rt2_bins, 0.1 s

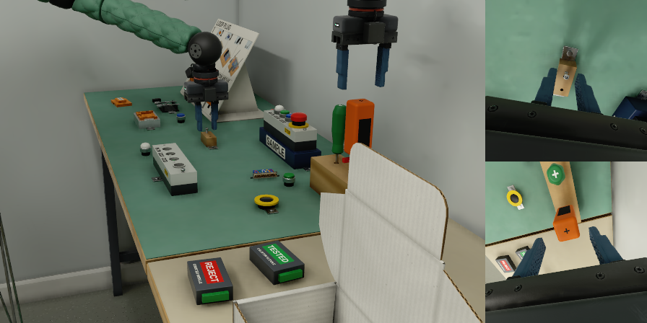R 696 -582 264, 0 0 -100, 91 -40 0, 68. L 740 -37 47, 0 0 -100, 93 -37 0, 30. Base. Camera -188 -1269 498, 61 71 -34, 76 -65 0

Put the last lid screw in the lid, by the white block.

0 128 128 128 128 128 128 97 128 128 128 128 128 128 255 128 128 128
